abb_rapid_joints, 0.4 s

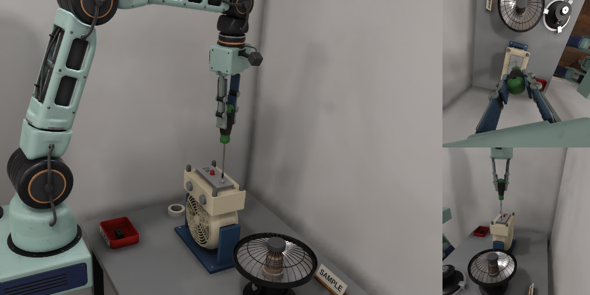R joints -4 13 4 86 -1 81 70, 490 60 411, 0 -1 -100, -87 -48 0, 31. Torso joints 349. Base. Camera -111 -945 841, 47 79 -40, 87 -48 7
MoveAbsJ [-4.5,12.7,4.0,85.8,-1.3,81.4,69.5], vmax, fine, tool0;
g_MoveTo 30.9;
Set_torso [349.1];
Set_base [0.0,0.0,0.0];

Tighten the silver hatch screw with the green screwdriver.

MoveAbsJ [0.2,12.2,9.3,86.4,-2.1,81.1,17.4], vmax, fine, tool0;
g_MoveTo 21.7;
Set_base [-0.1,0.0,0.0];
